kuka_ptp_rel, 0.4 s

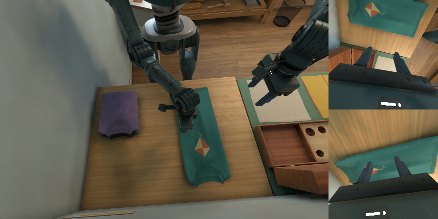R joints 46 -13 -26 56 10 -103 120, 538 -7 920, 0 -1 -100, -100 1 0, 61. L joints 107 40 -108 81 108 -82 -52, 536 222 1117, 0 -9 -100, -100 1 0, 61. Torso joints 499. Base. Camera 772 -88 1566, -43 1 -90, 11 99 -4

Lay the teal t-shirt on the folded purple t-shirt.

R: PTP_REL {A1 -0.72, A2 0.02, A3 -0.18, A4 -1.93, A5 -0.28, A6 2.57, A7 -0.26}
L: PTP_REL {A1 -5.17, A2 -1.36, A3 -2.38, A4 0.70, A5 -2.22, A6 7.18, A7 1.32}
